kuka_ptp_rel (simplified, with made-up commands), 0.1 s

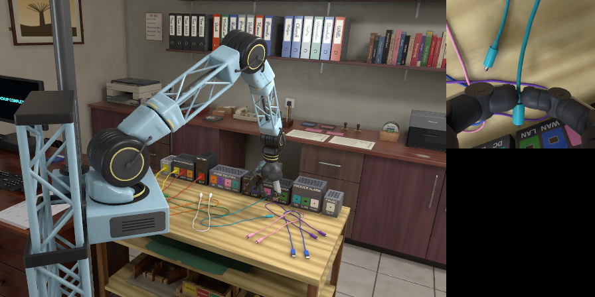R joints -15 52 16 95 -20 35 -62, 694 323 871, 0 2 -100, -25 97 2, 1, tips 0 -14 158, 30 112 168, 0 10 160, -30 109 169. Torso joints 584. Base. Camera -9 -986 1565, 33 89 -31, 94 -34 4

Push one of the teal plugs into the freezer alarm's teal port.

PTP_REL {A1 2.38, A2 0.89, A3 1.93, A4 -1.65, A5 -0.81, A6 1.62, A7 -5.22}
GRIP(0.0)
SET_ring({ring_x 0.0, ring_y -0.9, ring_z 0.9})
